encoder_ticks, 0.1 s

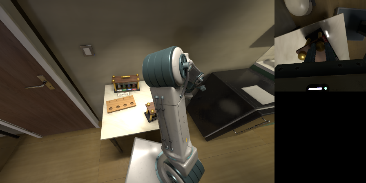R joints -52 32 -74 121 38 56 38, 456 -49 154, -1 1 -100, -99 -15 1, 23. Torso joints 503. Base. Head 13 48. Camera 1 167 693, 65 15 -74, 22 -98 0
1461,2410,1208,3427,2480,2686,2481,23,503,0,0,2048,2191,2593

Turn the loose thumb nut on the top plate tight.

1438,2469,1152,3423,2534,2727,2705,17,503,0,0,2048,2191,2593
